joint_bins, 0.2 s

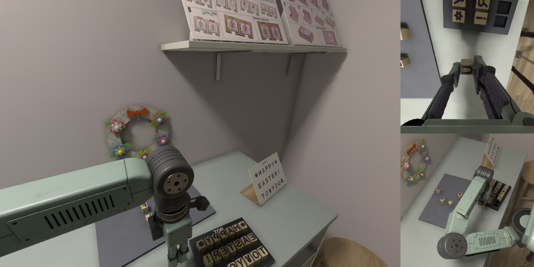R joints -49 110 63 139 60 92 -3, 481 -127 105, 5 0 -100, -100 3 -5, 23. Torso joints 618. Base. Camera 234 -48 531, 78 -47 -41, -52 -85 0

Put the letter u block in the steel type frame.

166 128 129 133 130 126 95 0 129 128 128 128
